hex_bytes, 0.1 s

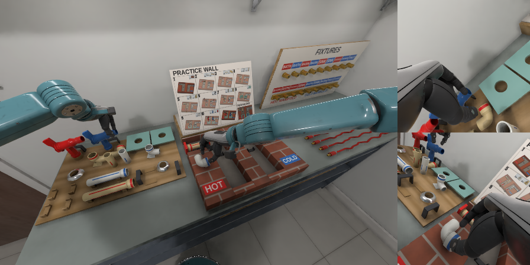R 30 399 301, -23 97 -10, -59 -6 80, 16, tips 15 25 123, 16 69 125, 6 43 73. L -342 353 389, 0 100 0, 32 0 -95, 16, tips 15 -25 124, 15 -69 125, 7 -43 74. Base. Head 0 43. Camera 510, 0 68 73, 100 0 0

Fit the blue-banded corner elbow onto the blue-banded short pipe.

80F8328018417C56CEC3D800800800800800800800800800800800800800800800D39800800800800800800800800800800800800800800
